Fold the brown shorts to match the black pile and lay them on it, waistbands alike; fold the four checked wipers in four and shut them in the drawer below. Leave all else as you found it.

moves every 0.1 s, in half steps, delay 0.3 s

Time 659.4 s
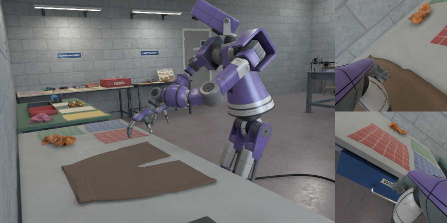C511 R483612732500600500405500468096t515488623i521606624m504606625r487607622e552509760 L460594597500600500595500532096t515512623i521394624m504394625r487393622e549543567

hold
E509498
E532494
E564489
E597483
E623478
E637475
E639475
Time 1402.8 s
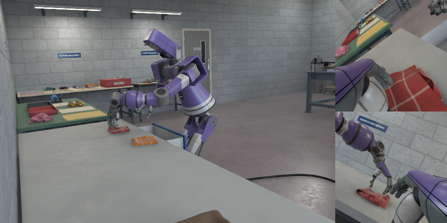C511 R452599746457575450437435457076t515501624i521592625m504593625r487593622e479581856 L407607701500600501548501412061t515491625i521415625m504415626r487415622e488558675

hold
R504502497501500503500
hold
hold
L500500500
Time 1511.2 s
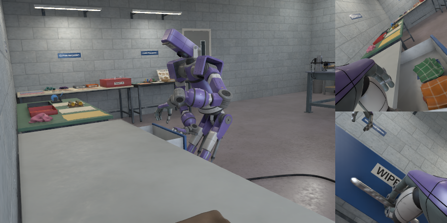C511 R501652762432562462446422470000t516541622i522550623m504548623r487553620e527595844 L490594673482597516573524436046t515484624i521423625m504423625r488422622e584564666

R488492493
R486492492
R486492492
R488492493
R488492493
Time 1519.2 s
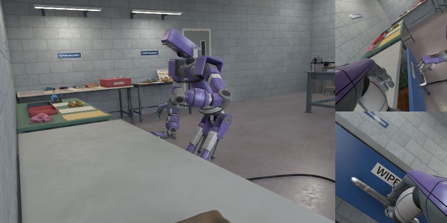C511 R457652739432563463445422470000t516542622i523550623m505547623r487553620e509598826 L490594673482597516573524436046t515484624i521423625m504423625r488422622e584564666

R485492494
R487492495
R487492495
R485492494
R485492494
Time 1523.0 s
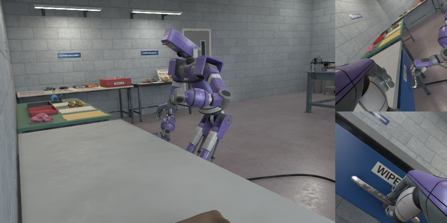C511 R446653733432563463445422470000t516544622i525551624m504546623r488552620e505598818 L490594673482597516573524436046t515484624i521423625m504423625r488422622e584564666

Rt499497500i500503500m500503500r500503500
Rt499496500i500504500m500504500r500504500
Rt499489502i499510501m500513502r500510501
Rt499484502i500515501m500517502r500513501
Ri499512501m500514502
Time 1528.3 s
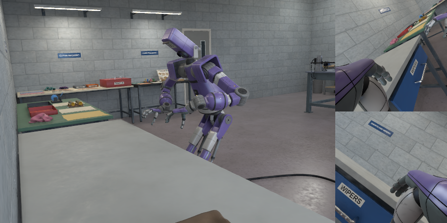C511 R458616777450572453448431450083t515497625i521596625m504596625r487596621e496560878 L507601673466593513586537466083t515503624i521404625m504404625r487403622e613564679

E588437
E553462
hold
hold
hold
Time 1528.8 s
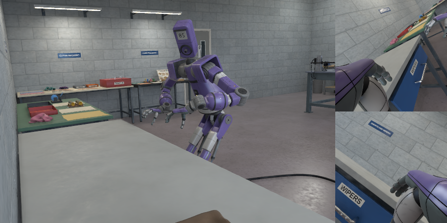C511 R458616777450572453448431450083t515497625i521596625m504596625r487596621e496560878 L507601673466593513586537466083t515503624i521404625m504404625r487403622e613564679

hold
hold
hold
hold
hold
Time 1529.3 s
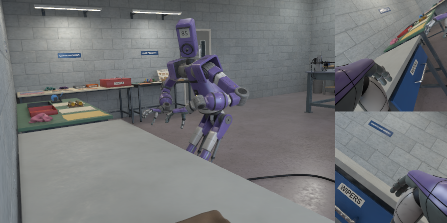C511 R458616777450572453448431450083t515497625i521596625m504596625r487596621e496560878 L507601673466593513586537466083t515503624i521404625m504404625r487403622e613564679

hold
hold
hold
hold
hold
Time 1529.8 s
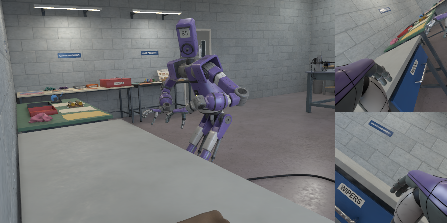C511 R458616777450572453448431450083t515497625i521596625m504596625r487596621e496560878 L507601673466593513586537466083t515503624i521404625m504404625r487403622e613564679

done
